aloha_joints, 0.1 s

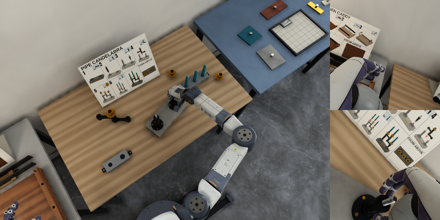R joints 81 78 -95 85 93 -40 -5, 569 -503 123, -1 0 -100, 98 18 -1, 37, tips 15 21 124, 24 73 125, 6 72 125, -10 40 65, -22 39 58. L joints -1 49 38 130 76 -76 66, 459 342 349, 39 -76 -52, -89 -45 0, 96, tips 15 12 123, 21 -106 124, 4 -106 125, -13 -107 122, -28 -104 102. Torso joints 728. Base. Camera 138 -144 1435, 30 -20 -93, -59 -81 -2
[-0.011, 0.854, 0.671, 2.277, 1.329, -1.323, 1.159, 1.00, 0.015, 0.012, 0.123, 0.021, -0.106, 0.124, 0.004, -0.106, 0.125, -0.013, -0.107, 0.122, -0.028, -0.104, 0.102, 1.422, 1.362, -1.658, 1.480, 1.615, -0.699, -0.091, 0.39, 0.015, 0.021, 0.124, 0.024, 0.073, 0.125, 0.006, 0.072, 0.125, -0.010, 0.040, 0.065, -0.022, 0.039, 0.058, 0.728, 0.000, 0.000, 0.000]

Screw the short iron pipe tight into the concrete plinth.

[-0.011, 0.854, 0.670, 2.275, 1.329, -1.322, 1.158, 1.00, 0.015, 0.012, 0.123, 0.021, -0.106, 0.124, 0.004, -0.106, 0.125, -0.013, -0.107, 0.122, -0.028, -0.104, 0.102, 1.365, 1.317, -1.581, 1.329, 1.964, -0.806, -0.669, 0.30, 0.015, 0.025, 0.124, 0.024, 0.069, 0.125, 0.006, 0.067, 0.125, -0.010, 0.040, 0.066, -0.021, 0.039, 0.059, 0.728, 0.000, 0.000, 0.000]
